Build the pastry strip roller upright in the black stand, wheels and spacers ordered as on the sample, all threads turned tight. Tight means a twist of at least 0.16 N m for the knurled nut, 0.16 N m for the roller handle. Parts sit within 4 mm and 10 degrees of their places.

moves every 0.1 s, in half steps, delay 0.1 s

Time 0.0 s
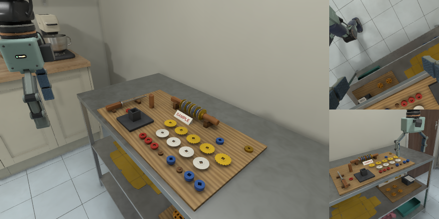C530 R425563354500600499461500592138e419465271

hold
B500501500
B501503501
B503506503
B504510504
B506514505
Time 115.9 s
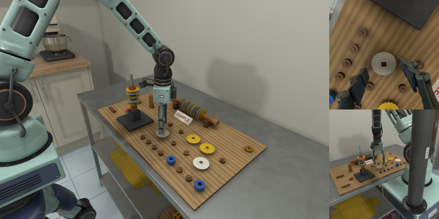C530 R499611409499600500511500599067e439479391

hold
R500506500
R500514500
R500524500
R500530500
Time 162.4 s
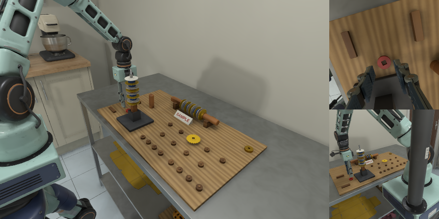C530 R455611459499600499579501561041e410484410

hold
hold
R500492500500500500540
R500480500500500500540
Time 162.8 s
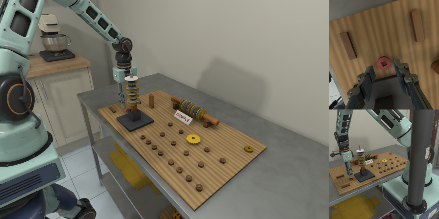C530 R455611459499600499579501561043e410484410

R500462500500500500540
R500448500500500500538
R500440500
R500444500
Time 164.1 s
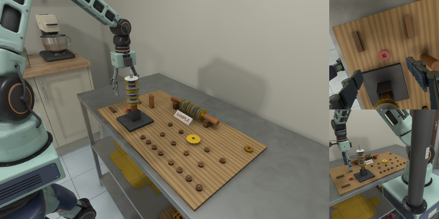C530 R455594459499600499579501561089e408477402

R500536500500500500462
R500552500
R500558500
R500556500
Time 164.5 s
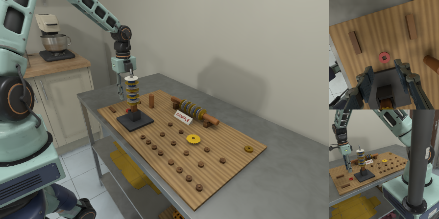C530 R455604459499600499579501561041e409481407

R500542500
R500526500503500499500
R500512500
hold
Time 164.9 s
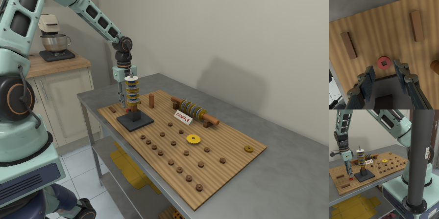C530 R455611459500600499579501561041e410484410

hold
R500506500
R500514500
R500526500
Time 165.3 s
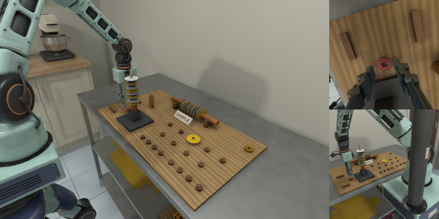C530 R455613459500600500579500561041e411484411

R500530500
R500526500
R500518500
R500510500
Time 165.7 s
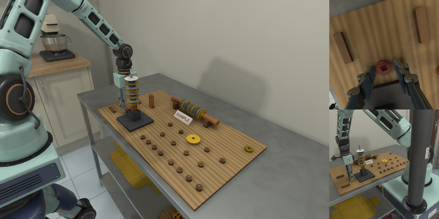C530 R455619459500600500579500561041e412487413

hold
hold
R500500500500500500482
hold
hold
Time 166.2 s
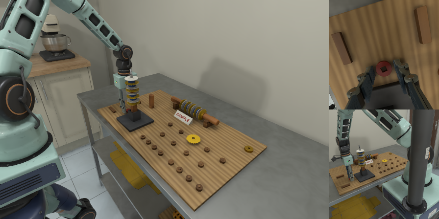C530 R455619459500600500579500561040e412487413

hold
hold
hold
R500500500500500500490
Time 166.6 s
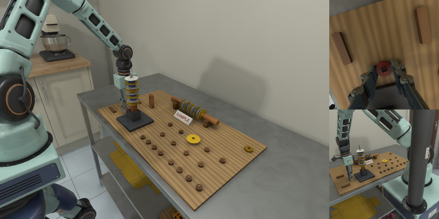C530 R455619459500600500579500561030e412487413

hold
hold
hold
hold
R500486500
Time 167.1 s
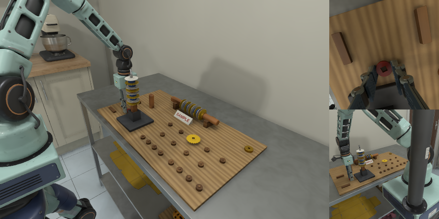C530 R455619459500600500579500561030e412487413

R500470500
R498444499
R500420500
R501404496498502499500
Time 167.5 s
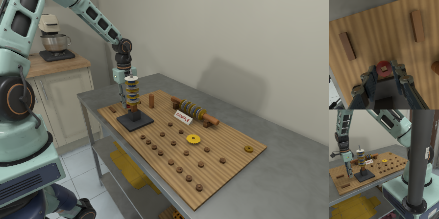C530 R455610459500600500579500561030e410484410

R503396493
R508394486499504502500
R512398477499508502500
R514398471500510500500
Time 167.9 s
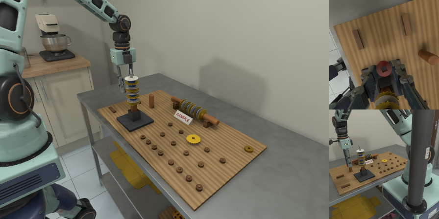C530 R456588457500600500581500559030e408475399

R514398469498510499500
R516398470497510501500
R517404468497508501500
R517408468500508500500
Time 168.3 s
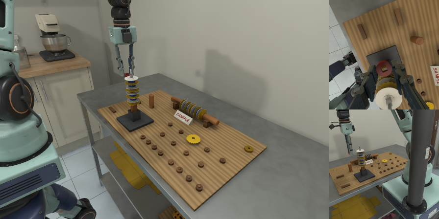C530 R460565450500600500585500553030e407468386

R516422465500508500500
R519454458497508501500
R523486453497508501500
R521504459500506500500
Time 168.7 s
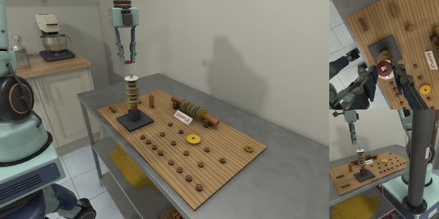C530 R464551440499600500588501547030e408463375

R514508471500504500500
R508508486
hold
hold
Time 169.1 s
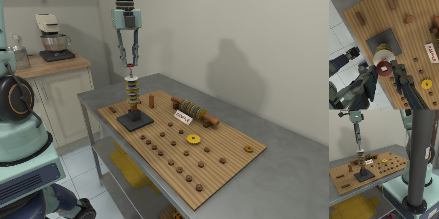C530 R466553436499600500589501545030e409463372

hold
R498508499
R498520499
R500526500
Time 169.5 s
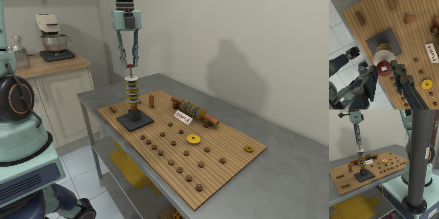C530 R466555436499600500589501546030e409463373

R502528501
R500530500
R499530502
R498526499
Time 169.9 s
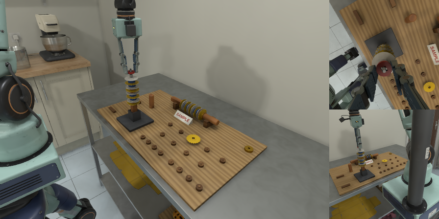C530 R466561436499600500589501545030e409464375

R500522500e494504510
R500512500
R500506500500500500511
R500500500
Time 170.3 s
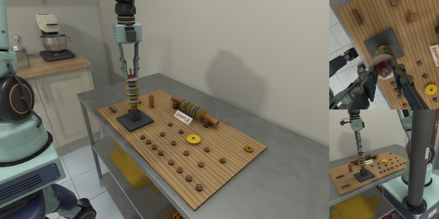C530 R466564436499600500589501545030e408464377

hold
hold
hold
hold
R501490498
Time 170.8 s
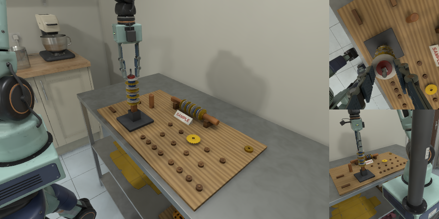C530 R466564436499600500589501545041e408464377

R503482493
R512482477
R523490460
R536498441
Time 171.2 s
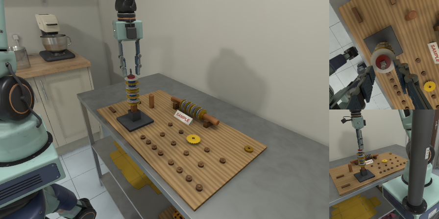C530 R469561431500600500589500545041e409463373

R548510435
R561530445
R568550460500500500526
R570560470
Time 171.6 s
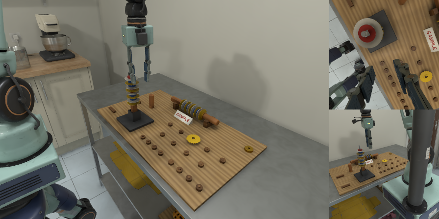C530 R481567419499600500589501545044e413464375

R574564471
R571562473
R571562473499498497500
R571562473
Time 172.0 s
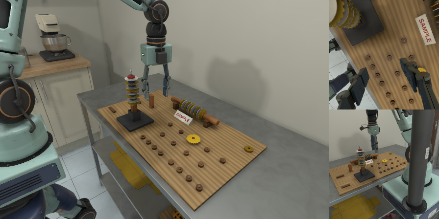C530 R497581413499600500589501546067e423471387

R572564471
R571562473
R571562473
R572562471501498498500
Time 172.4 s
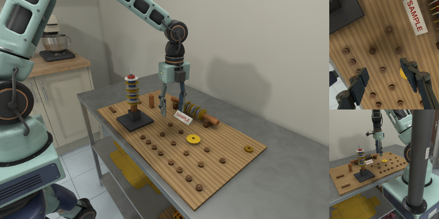C530 R511593407499600499589501546067e434477393

R569560472
R566556475
R558550478
R542536482
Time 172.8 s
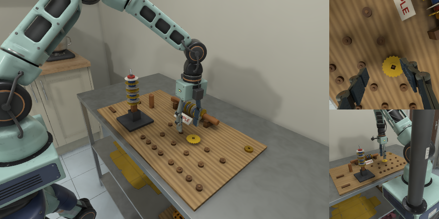C530 R525606401499600500588501547067e450488396

R526522489
hold
R503502499
hold
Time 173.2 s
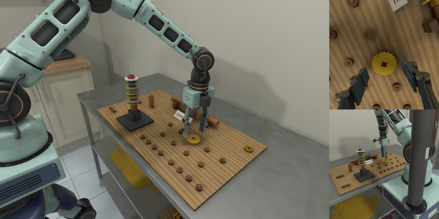C530 R530611399499600500588501547067e456493396

hold
R500506500
R499516502
R500526500
R500530500
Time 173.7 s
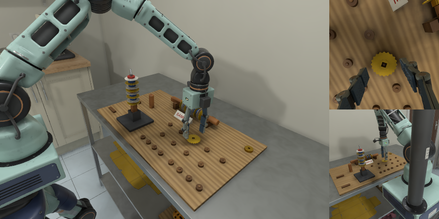C530 R530612399500600500588500547067e456494396

R498526499
R500518500
R500510500
hold
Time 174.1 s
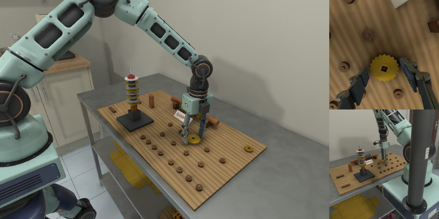C530 R530618399500600500588500547067e458497397

hold
R500498500500498500482
hold
R500500500500500500500
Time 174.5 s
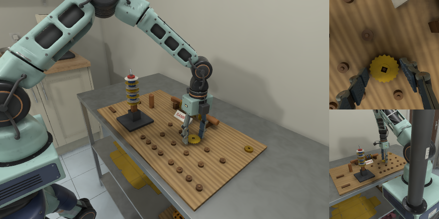C530 R530618399500600500588500548060e458497396

hold
hold
R500500500500500500491
hold
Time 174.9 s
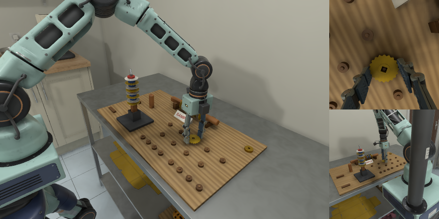C530 R530618399500600500588500547055e458497397

hold
R499488502
R497474503
R484456509500494500500
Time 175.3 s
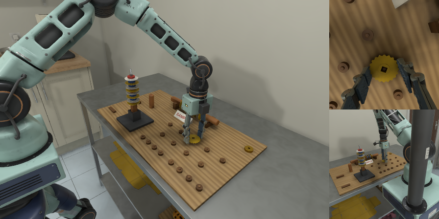C530 R530616399500600500588500547055e457495396

R467442517500488500500
R453432526500482500500e444452499
R441426535499480502500
R436426537499478502500
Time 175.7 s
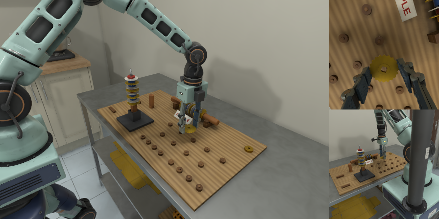C530 R522603404500600500583500556055e445485395

R436424535499478502500
R436426535499478502500
R438424537499476502500
R436424537499476502500
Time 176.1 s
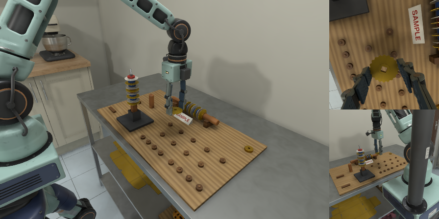C530 R508586412500600500572500570055e431474389

R437426533499478502500
R436426535499478502500
R438426536499478502500
R438424537500478500500
